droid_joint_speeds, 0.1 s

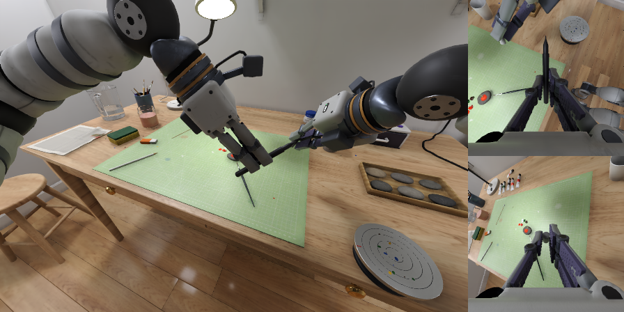R joints 127 31 99 105 73 62 80, 534 14 149, 56 49 -67, 17 -86 -49, 12. L joints 134 53 105 120 110 73 7, 396 83 169, 23 -54 -81, -91 -41 2, 10. Torso joints 336. Camera 165 33 343, 75 30 -59, 37 -93 0

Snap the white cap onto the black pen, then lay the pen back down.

[0.04, 0.36, 0.27, 0.46, 0.37, 0.08, 0.64, 1.00, -0.04, -0.10, -0.05, -0.03, -0.07, -0.05, 0.04, 1.00, 0.015]
